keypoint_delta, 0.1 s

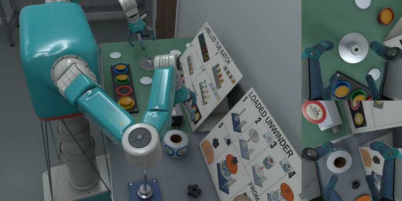R 125 729 780, 31 95 5, 57 -15 -81, 93, tips 0 -53 123, 53 0 123, 0 53 123, -53 0 123. L -26 759 1316, 33 94 5, 94 -33 4, 93, tips 0 53 123, 53 0 123, 0 -53 123, -53 0 123. Base. Camera 883, 1 66 75, 100 -2 0

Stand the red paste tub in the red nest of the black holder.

R500500500497502504504500498t500500500i500500500m500500500r500500500 L499500501505498500496501500t500500500i500500500m500500500r500500500 B512501485
